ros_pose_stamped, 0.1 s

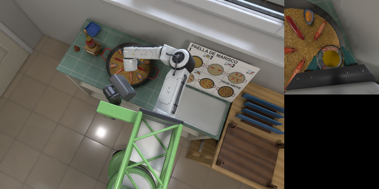R 842 241 882, 62 5 -78, 74 -38 56, 58. Base. Camera 306 27 2004, 25 9 -96, 30 -95 0
pose: {position: {x: 0.8415, y: 0.2408, z: 0.8820}, orientation: {x: 0.780, y: 0.533, z: 0.286, w: 0.161}}
gripper: {position: 0.0584}
base: {forward: 0.0000, left: 0.0000, turn_left: 0.000}

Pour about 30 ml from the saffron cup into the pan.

pose: {position: {x: 0.8419, y: 0.2389, z: 0.8819}, orientation: {x: 0.780, y: 0.533, z: 0.285, w: 0.161}}
gripper: {position: 0.0487}
base: {forward: 0.0000, left: -0.0001, turn_left: 0.000}
